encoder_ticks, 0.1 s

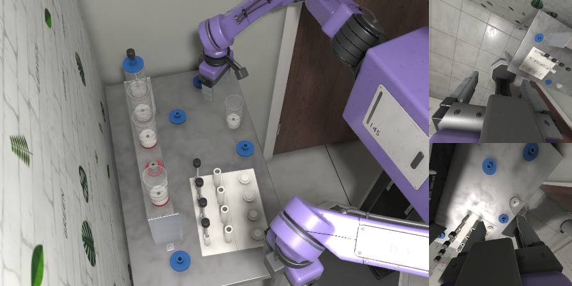R joints 125 108 56 128 -58 -119 122, 346 -429 982, 0 0 -100, -86 -51 0, 69. L joints 147 26 46 93 -12 -97 72, 493 143 1184, 0 0 -100, 0 -100 0, 94. Torso joints 793. Base. Camera 719 317 2020, -24 -48 -85, -90 44 0
3476,3275,2685,3500,1390,698,3438,69,3720,2345,2569,3109,1917,944,2867,94,793,0,0,2048

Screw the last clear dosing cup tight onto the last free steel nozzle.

3463,3420,2628,3556,1265,713,3236,69,3720,2345,2569,3109,1917,944,2867,94,793,0,0,2048
